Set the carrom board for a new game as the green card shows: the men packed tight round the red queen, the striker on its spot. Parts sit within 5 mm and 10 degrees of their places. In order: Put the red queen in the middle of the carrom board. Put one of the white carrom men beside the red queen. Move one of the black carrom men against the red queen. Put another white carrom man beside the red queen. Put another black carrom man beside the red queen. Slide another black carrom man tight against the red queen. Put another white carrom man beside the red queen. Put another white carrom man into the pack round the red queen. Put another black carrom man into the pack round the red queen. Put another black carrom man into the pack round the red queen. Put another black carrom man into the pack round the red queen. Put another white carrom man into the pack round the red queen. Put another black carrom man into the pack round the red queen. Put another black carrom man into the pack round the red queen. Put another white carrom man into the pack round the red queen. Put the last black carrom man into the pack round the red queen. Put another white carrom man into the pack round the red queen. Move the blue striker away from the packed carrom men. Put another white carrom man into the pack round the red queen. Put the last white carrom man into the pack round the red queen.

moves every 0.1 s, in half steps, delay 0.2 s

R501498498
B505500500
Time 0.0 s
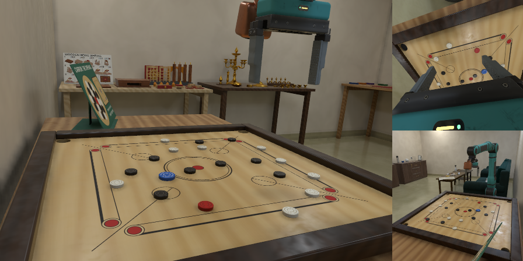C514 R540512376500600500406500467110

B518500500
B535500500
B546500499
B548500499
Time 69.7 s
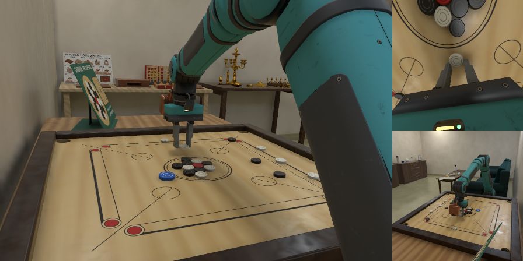C514 R496570469500600500408500461030

R535508468500532500500
R523506478500520500500
R512502486
hold
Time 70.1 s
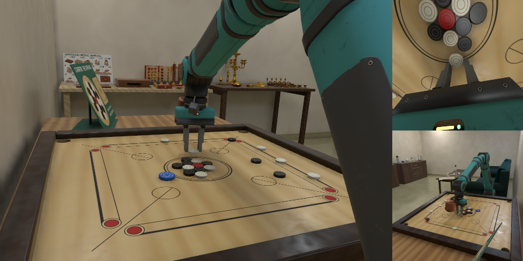C514 R503571462500600500401500484030

R502498496500502500500
hold
hold
hold
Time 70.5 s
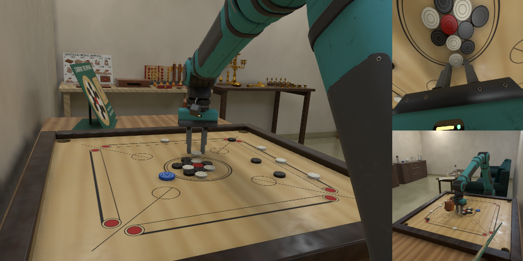C514 R505572460500600500401500489030

R498508500
R498518500
R496520496
R497516492
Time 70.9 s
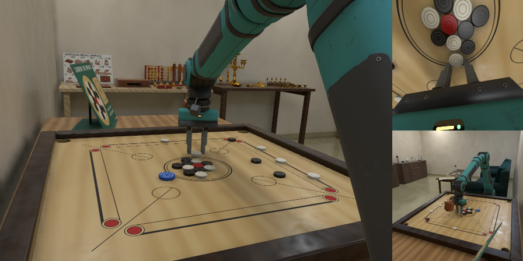C514 R505572460500600500401500489030

hold
R497502492500502500515
hold
hold
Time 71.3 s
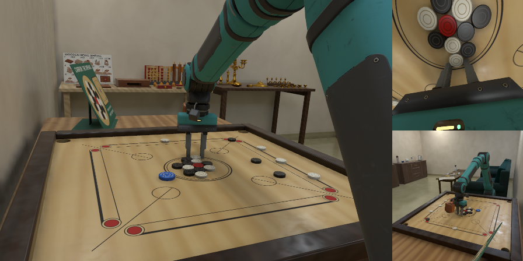C514 R505575460500600500401500489030

R500498498500500500500
R500494500
R499482508
R500470520
R514466542500506500500
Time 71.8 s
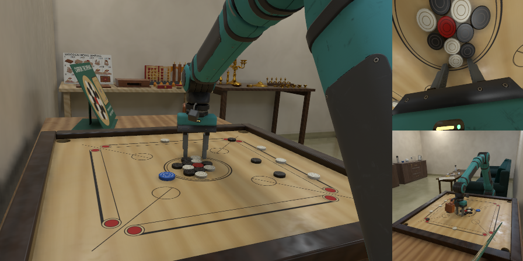C514 R504575460500600500401500490045

R532472562500514500500
R550478583500522500500
R562482598500526500500
R570484606500528500500
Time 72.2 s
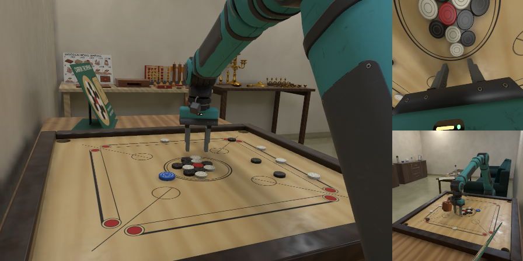C514 R507571466500600500400500493045

R574488609500530500500
R576490613500530498500
R575494614502532498500
R576498615502532498500
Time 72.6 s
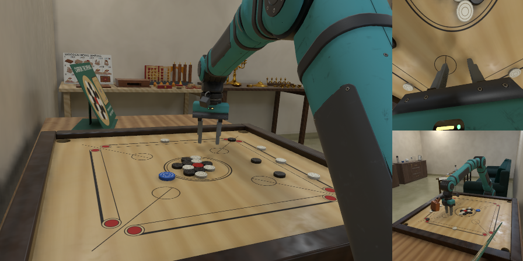C514 R517569482499600499400499508045

R574502613502532500500
R573506611500530500500
R572510609500530500500
R563510597500526500500
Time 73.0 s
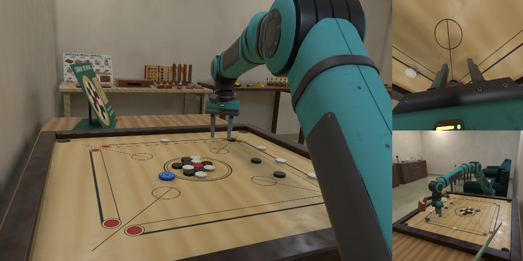C514 R528569499500600500403500524045

R555510583502522499500
R540508558502516499500
R525504537502512499500
hold
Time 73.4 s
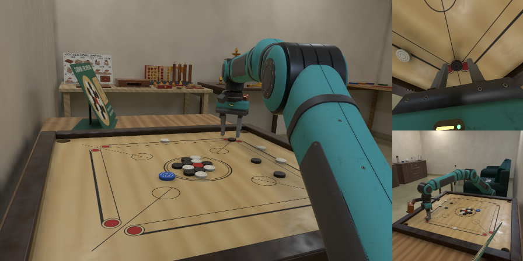C514 R538571514500600499407500537045

R506498508
hold
hold
hold
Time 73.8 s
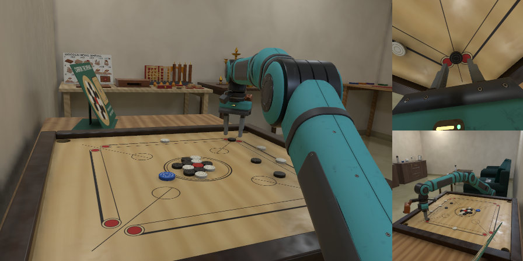C514 R540571518500600500409500541045

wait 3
R498496496
hold
hold
R498508495500498500500
R498518495
R498520495
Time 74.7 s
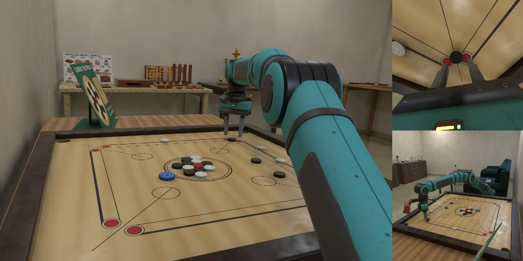C514 R540572518500600500409500541045

R498514496
hold
hold
hold
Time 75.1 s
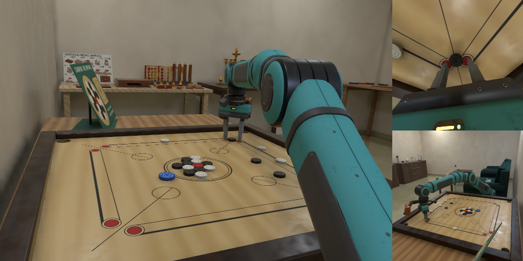C514 R540575518500600500408500540045

R499498498500500500482
hold
hold
hold
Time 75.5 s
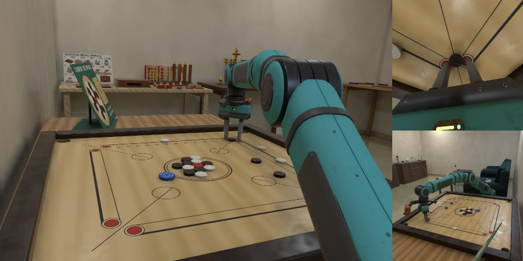C514 R540575518500600500408500540031

R498490490
R493478479
R483468457500504500500
R472464431502512499500
R462468403502522499500
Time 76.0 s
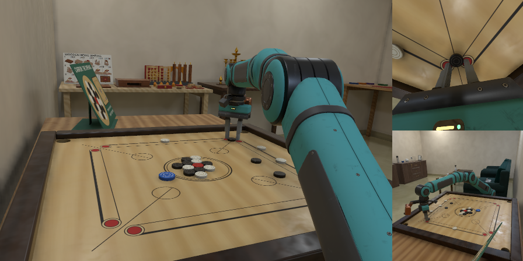C514 R540574516500600499408500540031

R454476380500528500500
R447480365500532500500
R443486358500534500500
R442490353500536500500
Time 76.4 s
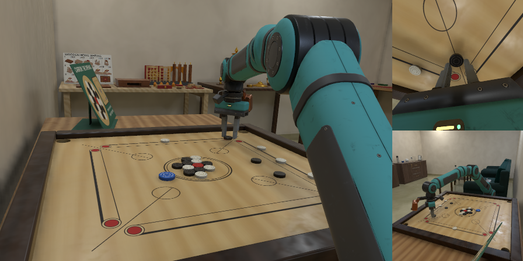C514 R534570503500600500413500549031

R443496351500536500500
R443500354498536501500
R443504356497536500500
R447508365497534500500
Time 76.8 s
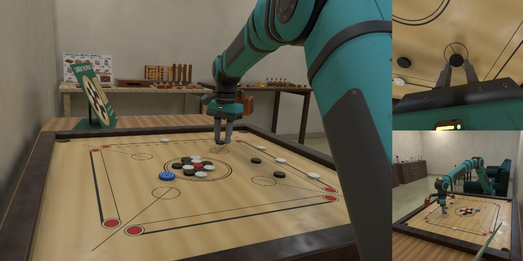C514 R526569481500600501424499565031

R452510379499530499500
R463508405500524500500
R474506432500516500500
R484504459
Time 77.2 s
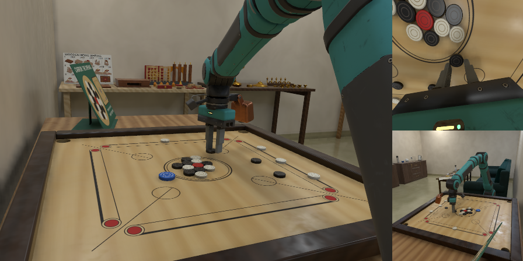C514 R518571462500600500436500577031

hold
hold
hold
hold
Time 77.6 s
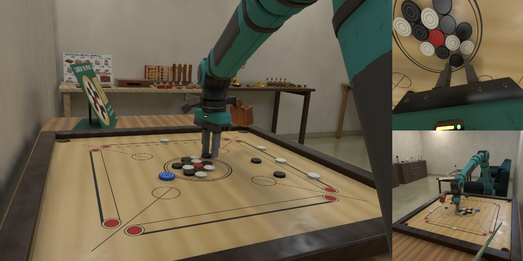C514 R515572455500600500440500580031

R501508498
R501518498500502500500
R500520497
R496516495
R495508494
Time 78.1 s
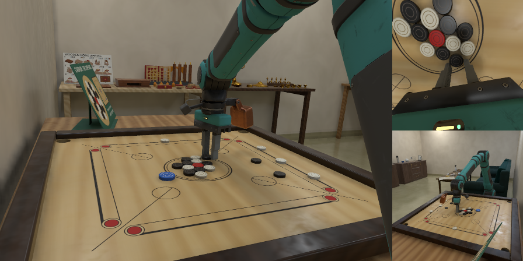C514 R515573455500600500441500580031

R495502494500500500515
hold
hold
hold
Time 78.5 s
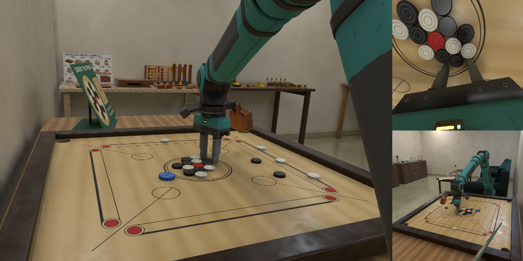C514 R515575455500600500441500581046

R502494501
R508484506
R522472511
R545466513
R572466510
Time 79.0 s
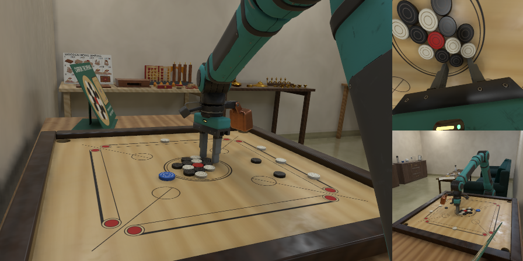C514 R515574455500600500441500581046

R598472508
R617478506
R628488507
R628498507
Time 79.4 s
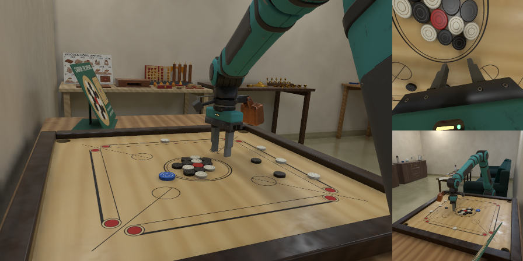C514 R526570457500600500441500581046

R618506507
R602512506
R574512504
R548508503
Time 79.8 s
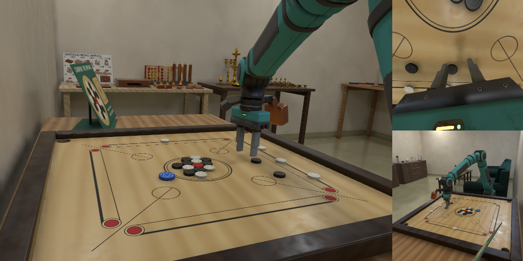C514 R544570458499600500441500581046

R526504499
hold
hold
hold
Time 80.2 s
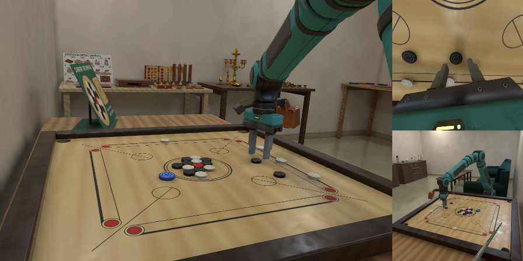C514 R552572459500600500441500581046

hold
R498508499
R498518499
R498520499
R498516499
hold
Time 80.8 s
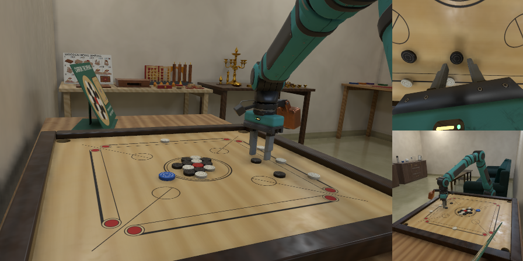C514 R553573459500600500441500581046

hold
hold
R500498497500500500482
hold
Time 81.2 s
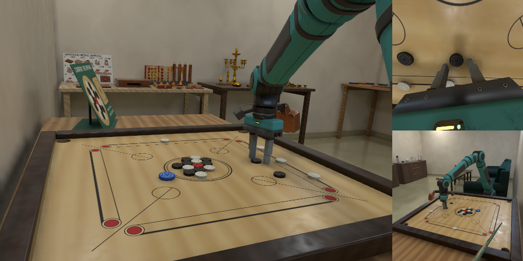C514 R552575459500600500441500581046

hold
hold
R494490495
R483478490
R461466479
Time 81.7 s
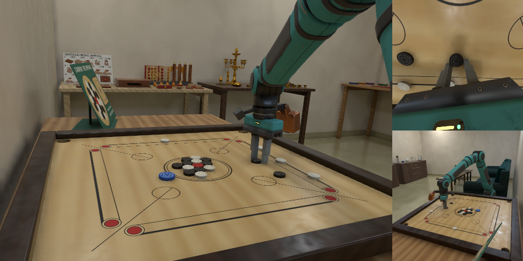C514 R552575459500600500441500581030

R434460464
R409466451
R390476440
R386492436
